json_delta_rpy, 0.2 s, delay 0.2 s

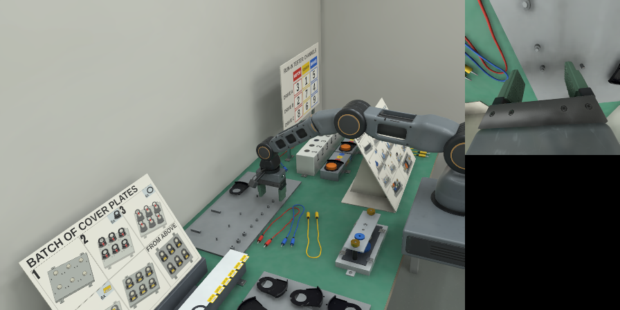R 674 -36 45, 0 0 -100, 100 -3 0, 72. Base. Camera 44 1154 878, 50 -75 -44, -86 -50 -11

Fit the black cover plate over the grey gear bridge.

{"base": {"forward": 43.9, "left": 0.0, "turn_left": 0.0}}
